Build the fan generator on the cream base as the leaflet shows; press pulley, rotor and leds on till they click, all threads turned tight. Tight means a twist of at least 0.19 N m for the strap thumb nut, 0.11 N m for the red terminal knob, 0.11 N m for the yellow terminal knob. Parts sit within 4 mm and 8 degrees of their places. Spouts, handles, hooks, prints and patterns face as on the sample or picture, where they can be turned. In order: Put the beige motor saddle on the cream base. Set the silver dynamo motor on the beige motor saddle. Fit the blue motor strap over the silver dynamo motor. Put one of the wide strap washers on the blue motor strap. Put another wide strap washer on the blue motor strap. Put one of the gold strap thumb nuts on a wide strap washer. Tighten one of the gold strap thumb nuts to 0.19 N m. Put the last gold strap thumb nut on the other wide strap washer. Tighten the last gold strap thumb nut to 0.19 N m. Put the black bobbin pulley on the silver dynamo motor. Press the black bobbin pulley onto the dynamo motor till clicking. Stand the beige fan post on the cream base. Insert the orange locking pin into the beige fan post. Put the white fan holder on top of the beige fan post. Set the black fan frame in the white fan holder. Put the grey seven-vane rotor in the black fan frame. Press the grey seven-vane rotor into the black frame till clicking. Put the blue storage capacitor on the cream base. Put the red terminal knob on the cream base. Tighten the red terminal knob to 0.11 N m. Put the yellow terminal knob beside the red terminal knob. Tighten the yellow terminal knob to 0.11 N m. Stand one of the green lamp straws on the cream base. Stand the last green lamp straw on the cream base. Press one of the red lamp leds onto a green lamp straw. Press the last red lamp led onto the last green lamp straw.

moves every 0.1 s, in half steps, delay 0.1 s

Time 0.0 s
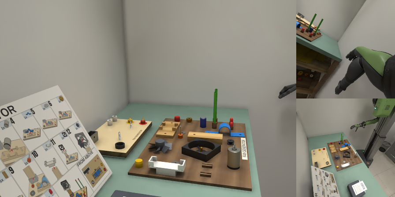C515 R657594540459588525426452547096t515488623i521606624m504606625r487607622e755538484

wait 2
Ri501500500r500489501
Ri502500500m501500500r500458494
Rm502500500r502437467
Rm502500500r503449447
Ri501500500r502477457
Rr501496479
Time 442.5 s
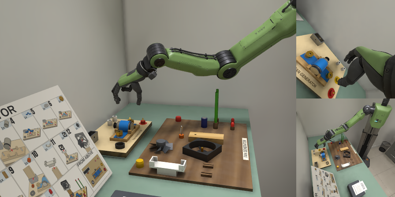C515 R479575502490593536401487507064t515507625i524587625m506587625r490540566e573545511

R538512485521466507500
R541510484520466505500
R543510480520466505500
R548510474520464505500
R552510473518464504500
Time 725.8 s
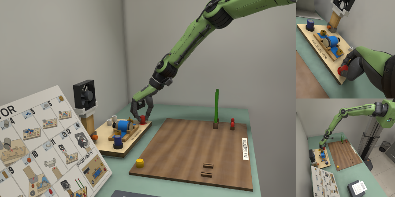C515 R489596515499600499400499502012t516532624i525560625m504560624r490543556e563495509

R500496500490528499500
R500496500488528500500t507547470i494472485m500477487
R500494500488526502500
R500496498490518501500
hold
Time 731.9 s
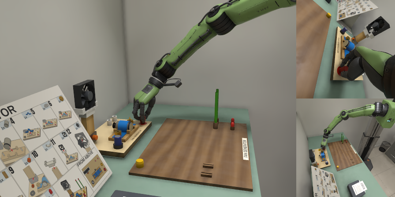C515 R490596514483597517427500432015t513531624i521559626m507562625r490541560e566500509

R496498499495522495500t509549470i497471486r500501497
R496498499493528493500i494473486
R496498499491534493500t510549469r500501498
R496498501489538492500
R496496501489536492500i494476487r500501499
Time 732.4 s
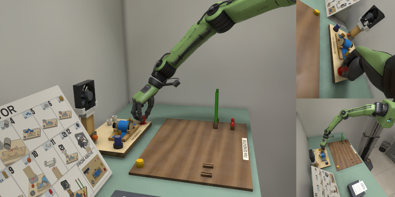C515 R490596514492599513414499450013t510531624i524556625m507562625r490542557e565499509

R497496504493524495500
R498498502t516549469i494477488m498474485r500501499
hold
hold
R498496500498508498500
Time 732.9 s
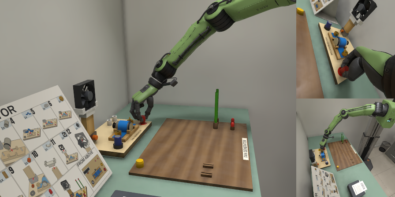C515 R490596514495599509407499462012t509532623i526555625m505562624r490543556e564498509

R496496499496518497500t517549469
R496498499496522497500
R498496500496520497500
R498496500496514497500
Rt518549468i493476487
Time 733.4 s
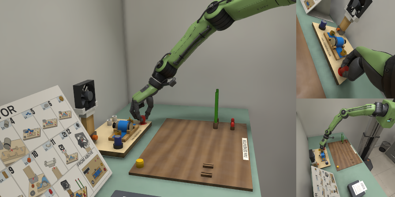C515 R490596514498600506403499476012t509532623i526555625m505562624r490543556e564497509

hold
hold
R498498502496512497500t519549467
R498498502492522497500
R498498502494520497500
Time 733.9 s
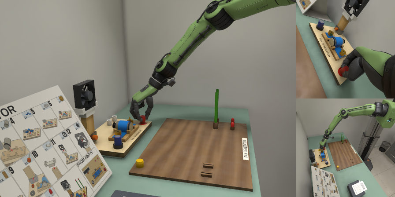C515 R489596514499600504402499482012t510532623i525556625m505562624r490543556e563496509

Rt519550467i494475486
hold
hold
R498498500498512500500
R498498500494520499500
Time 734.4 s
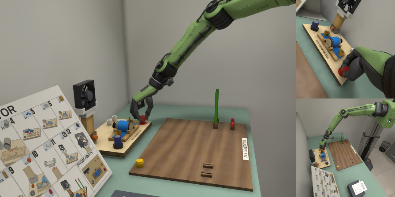C515 R489596514499600502401499488012t509532623i524556625m505562624r490543556e563496509

R498496500496516499500
R498496500498508498500
hold
hold
R498496500504490499500t519542478i495481490m500479490
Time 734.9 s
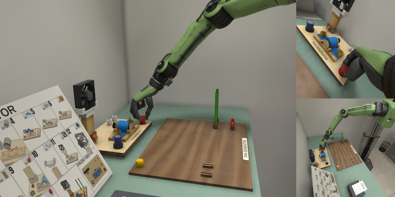C515 R489596514499600499400499496012t508532623i524555625m505562624r490543556e563495509

R496496499508480499500t507515496i498493497m500492497
R496494497510474499500t500499500i500501500m500501500
R498494498510476499500t499498500i499502500m499502500
R498496498506484499500t499498499i499503500m500504500
Rt500498499i500504500m500505500
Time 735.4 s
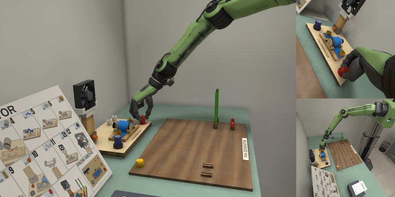C515 R489595514498600506402500479018t508527624i525558625m505564624r490543556e563496509

Rt503493500i500514500m501511501r500498504
Rt506493500i500512500m501507500r500499505
Rt506496501i499509500m501503500r500499505
R498500502502500500500t504500500r500499506
R486490510512500504500r500499505
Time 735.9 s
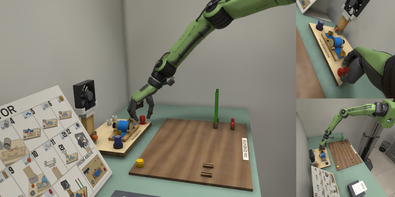C515 R489595514498600507403500477036t514520624i524571625m506572625r490541562e563495509

R475480519521500507500t501498500i500504500m500503500r500499504
R465474519529502510500
R460472513532504515500
R461472492532506519500
R468474469529506522500
